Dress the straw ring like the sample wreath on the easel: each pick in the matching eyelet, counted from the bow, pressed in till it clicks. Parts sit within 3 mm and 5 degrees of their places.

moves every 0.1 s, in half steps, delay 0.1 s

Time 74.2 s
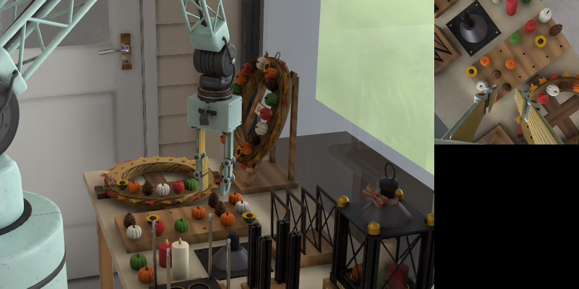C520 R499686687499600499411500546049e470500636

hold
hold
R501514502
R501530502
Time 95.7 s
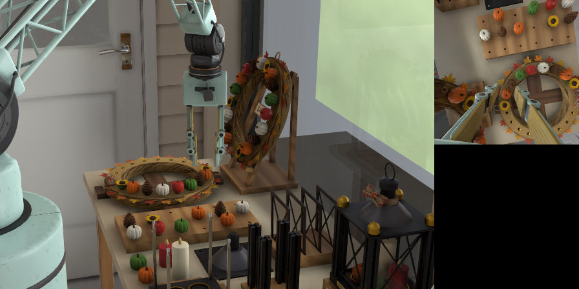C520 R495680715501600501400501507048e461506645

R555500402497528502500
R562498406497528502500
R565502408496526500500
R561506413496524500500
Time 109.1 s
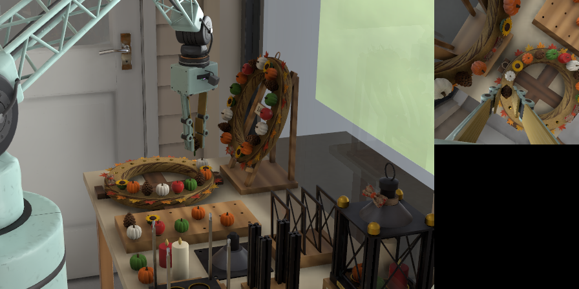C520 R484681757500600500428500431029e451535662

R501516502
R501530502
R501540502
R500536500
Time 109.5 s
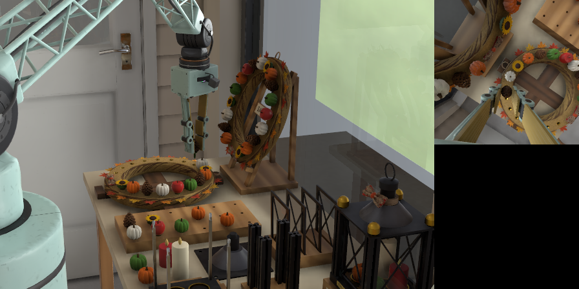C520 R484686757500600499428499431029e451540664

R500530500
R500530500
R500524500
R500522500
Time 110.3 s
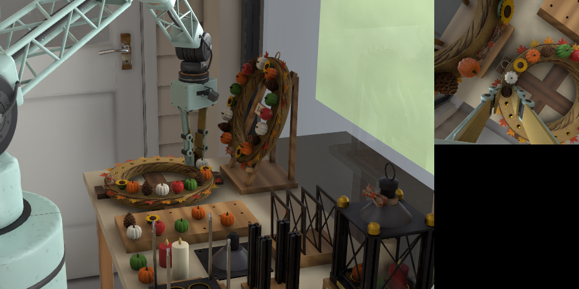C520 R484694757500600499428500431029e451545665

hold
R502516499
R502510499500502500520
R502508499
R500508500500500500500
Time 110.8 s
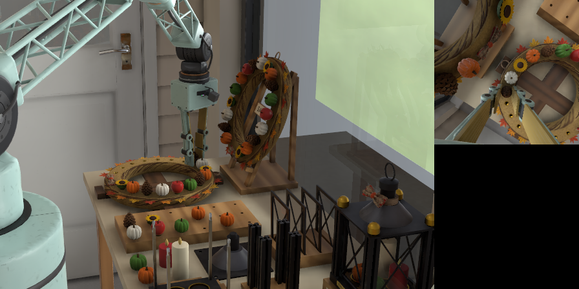C520 R484694757500600499427500431035e451545665

hold
R500498500
hold
hold
hold
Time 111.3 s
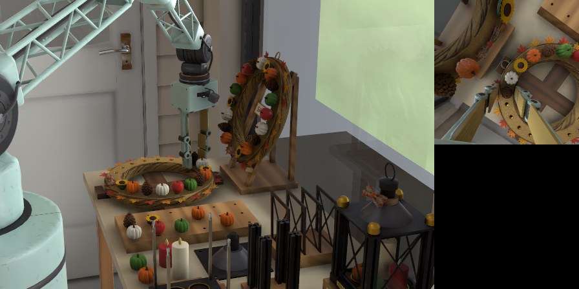C520 R484695757500600499428500431049e451545665

R500480500
R500460500
R498442492
R496440477500498500500
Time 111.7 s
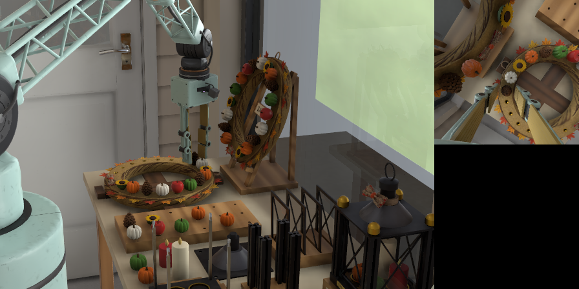C520 R484688757500600500428500431049e451539663

R491452443498494501500
R487468416498492501500
R481486398498492501500
R480494392497492502500
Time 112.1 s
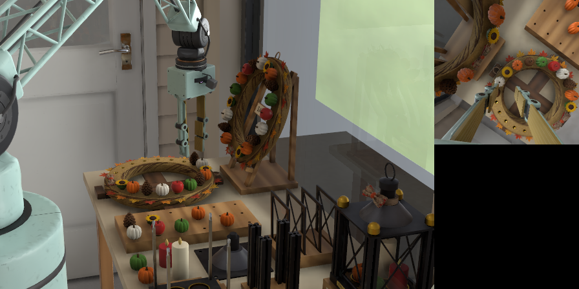C520 R482680741501600501431501427049e450519656

R479498390496492500500
R480500392496492500500
R479500390494492501500
R482498391495492503500
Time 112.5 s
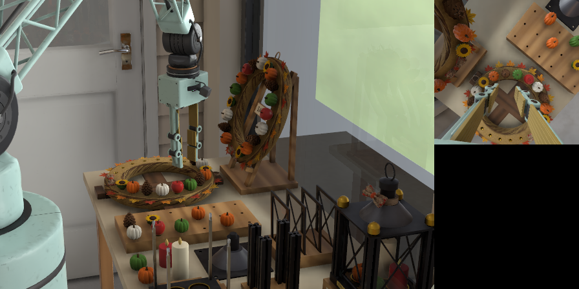C520 R477680717501600502436502423049e450503648

R482500391495490503500
R481500389494490501500
R480500392494492501500
R480500392494492501500
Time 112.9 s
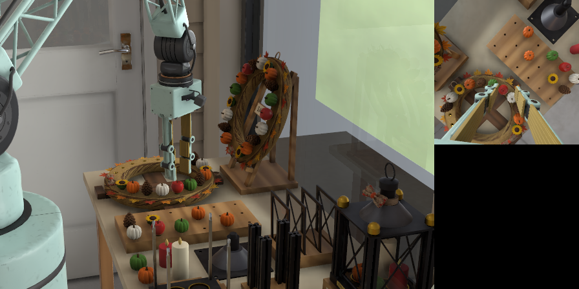C520 R473680694501600501441502419049e451492640

R482500391495492503500
R482502391495492503500
R482500391496492500500
R479500393496490500500
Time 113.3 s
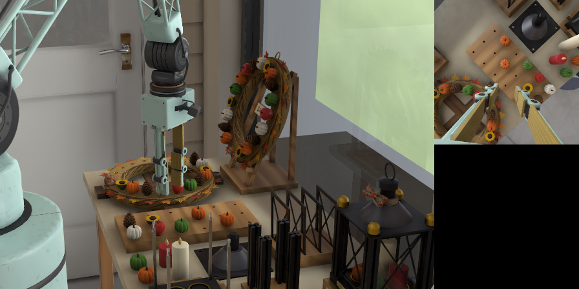C520 R470680670501600501446502416049e452484633

R481506398497492502500
R485512405495492503500
R486520423494494501500
R488526442494496501500
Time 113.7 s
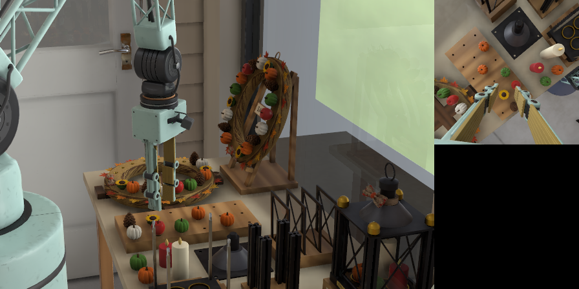C520 R466681650501600501451501413049e455481629

R493528467
R498524485497498502500
hold
R500502500
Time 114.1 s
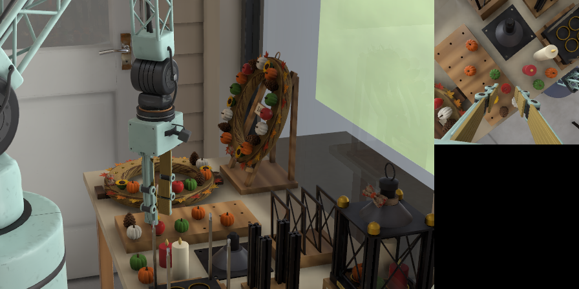C520 R465686646500600500452500412049e458485631

hold
hold
R501516502
R499530503
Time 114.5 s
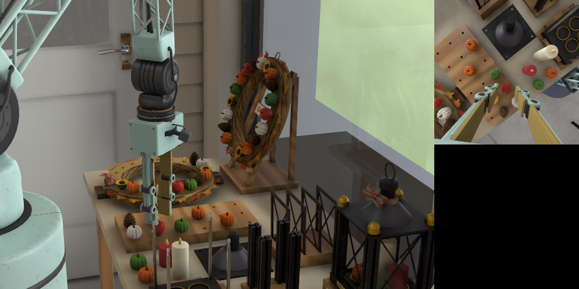C520 R465687646500600499452499412049e458486632

R499542503
R498540501502500499460
R500532500502500499460
R500522500500500500460
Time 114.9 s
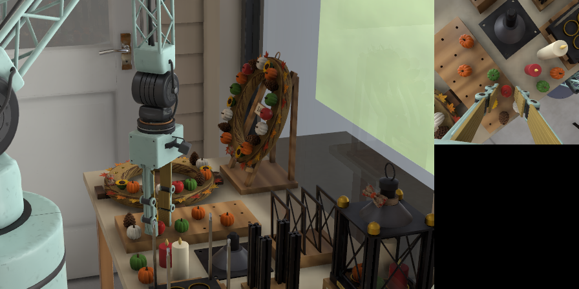C520 R465695646500600499452499412036e460493637

R501510502500500500464
hold
hold
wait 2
R500488500
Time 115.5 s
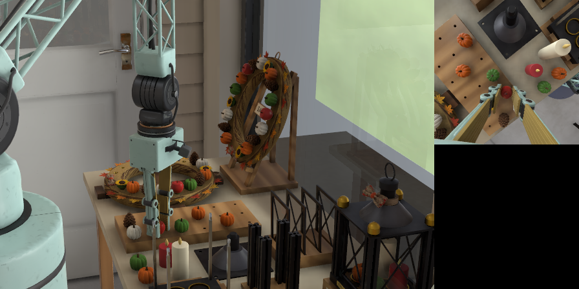C520 R465696646500600499452499412031e460494637

R501466502
R500434504
R501414513
R503418537
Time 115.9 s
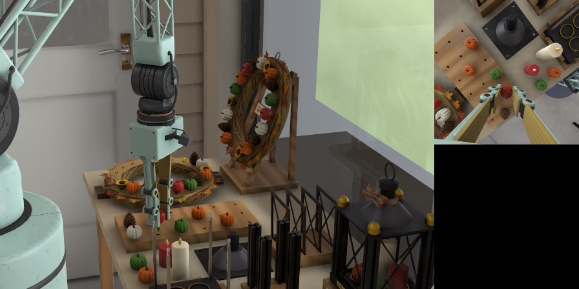C520 R465684648500600500452500412031e456483630

R506436563
R510464586
R510488600
R508500608
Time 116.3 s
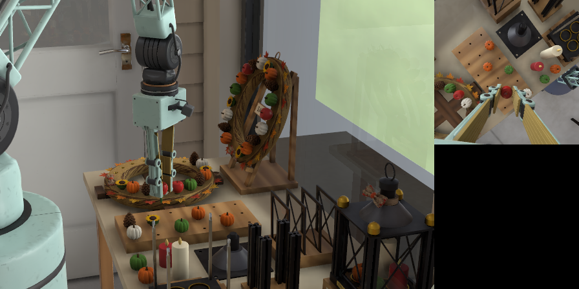C520 R467674664499600498452498412031e451479630

R509502610
R510500607
R511504609
R511504609
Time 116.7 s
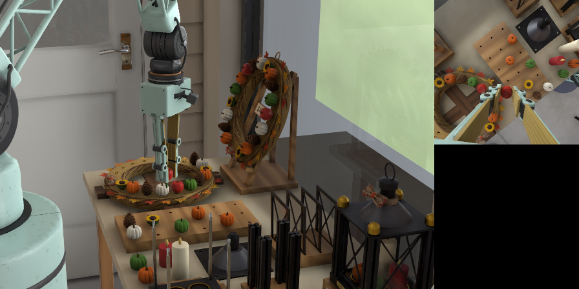C520 R469675687499600497452497412031e448487637

R508502608
R510500607
R511502609
R511502609
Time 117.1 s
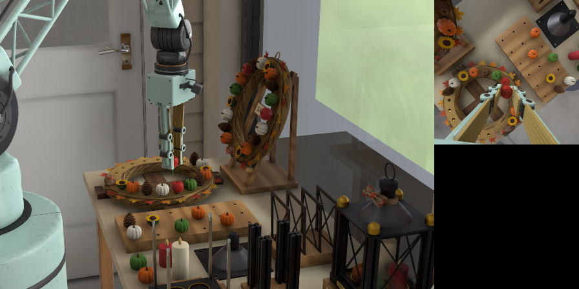C520 R471675710499600497452497412031e447497645

R509504610
R510504607
R510502607
R510502607
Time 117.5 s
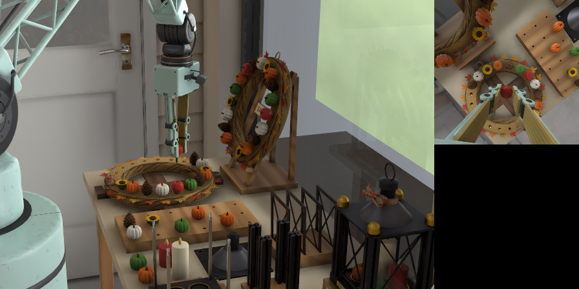C520 R473675733499600497452497412031e446511654

R510504607
R511508604
R510512595
R507520577
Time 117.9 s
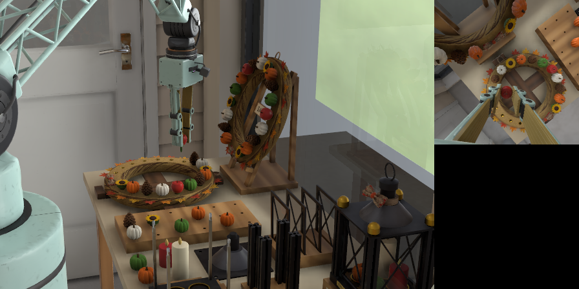C520 R475676755499600496452496412031e445529662

R505528557
R504526535
R503522517
R503512505
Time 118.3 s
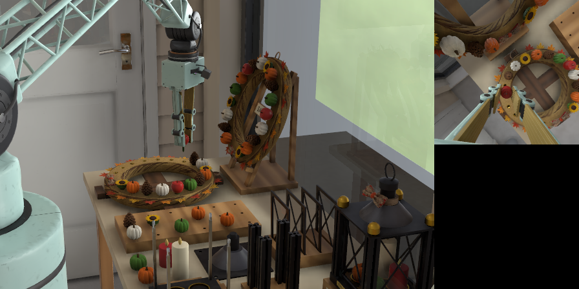C520 R476681763500600498452498412031e445540665

hold
hold
hold
R499516503
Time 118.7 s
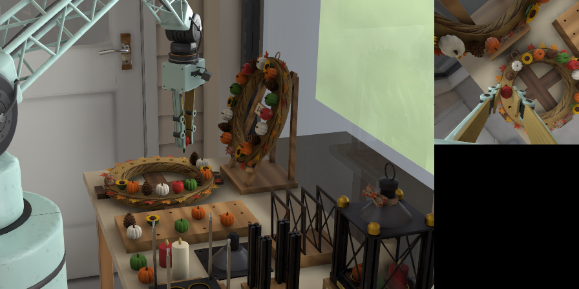C520 R476681763500600499452499412031e445540665

R499530503
R501540502
R500536500502500499500
R500532500
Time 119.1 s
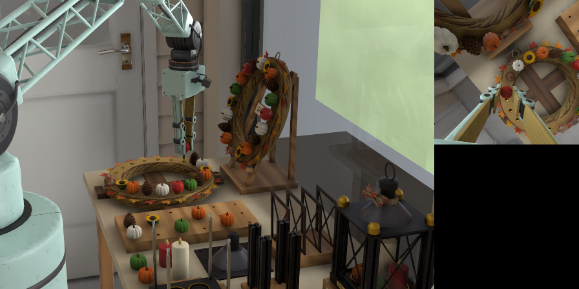C520 R476688764500600499452499412031e446545667

R499530498
R500526500
R500524500
R500520500
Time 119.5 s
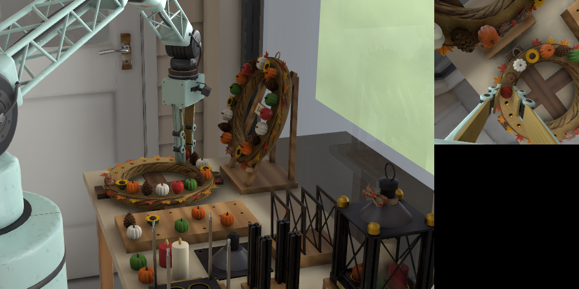C520 R476693764500600499452499412031e446548667

R500524500
R500526500
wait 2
R500518500
R500510500500500500517
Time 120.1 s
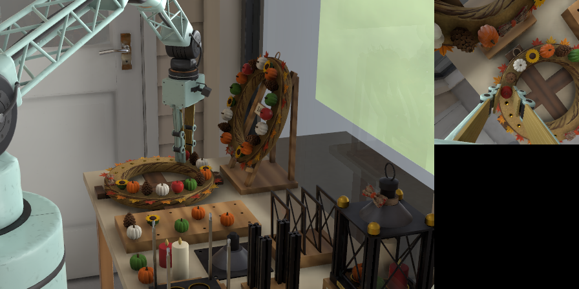C520 R476693764500600499452499412031e446549667

hold
hold
R500508500
hold
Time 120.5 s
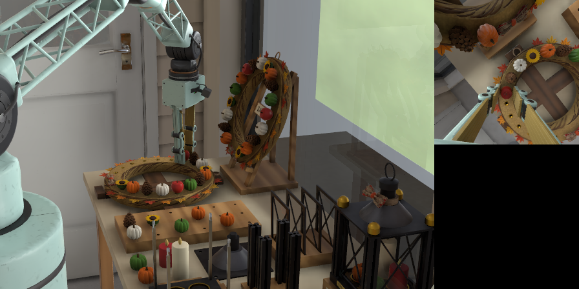C520 R476695764500600499452499412049e446549668

hold
hold
hold
hold
